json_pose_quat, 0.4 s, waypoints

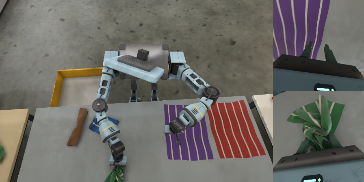R 815 -159 820, 64 -3 -76, -2 -100 2, 60. L 561 200 936, 0 1 -100, 0 -100 -1, 41. Base. Camera 776 23 2000, -45 -7 -89, -4 100 -5
{"right": {"position": [0.815, -0.159, 0.820], "rotation": [0.012, 0.939, -0.007, 0.343], "gripper": 0.060}, "left": {"position": [0.561, 0.200, 0.936], "rotation": [0.004, -1.000, -0.001, 0.002], "gripper": 0.041}, "base": [0.000, 0.000, 0.000]}

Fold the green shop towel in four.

{"right": {"position": [0.813, -0.158, 0.820], "gripper": 0.050}, "left": {"position": [0.562, 0.200, 0.936]}}
